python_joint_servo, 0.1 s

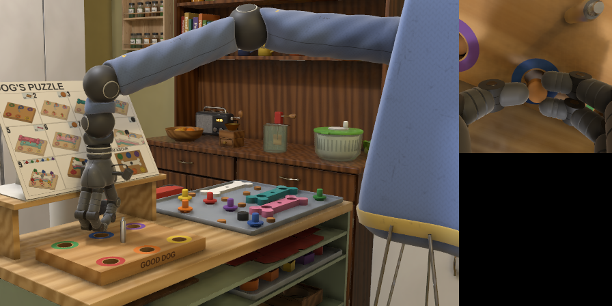R joints 98 -4 -115 73 -68 15 59, 816 196 931, 0 0 -100, -32 95 0, 11, tips 0 -18 158, 15 15 160, -15 15 159. Torso joints 765. Base. Camera -244 1116 1338, 58 -80 -15, -81 -59 1
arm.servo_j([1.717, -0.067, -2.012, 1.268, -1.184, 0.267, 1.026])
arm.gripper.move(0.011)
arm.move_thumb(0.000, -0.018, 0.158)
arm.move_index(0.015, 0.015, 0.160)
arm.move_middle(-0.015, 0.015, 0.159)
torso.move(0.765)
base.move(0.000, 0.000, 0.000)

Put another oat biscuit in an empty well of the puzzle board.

arm.servo_j([1.712, -0.063, -2.007, 1.271, -1.183, 0.256, 1.025])
arm.gripper.move(0.000)
arm.move_thumb(0.000, -0.016, 0.156)
arm.move_index(0.015, 0.012, 0.158)
arm.move_middle(-0.015, 0.013, 0.158)
torso.move(0.767)
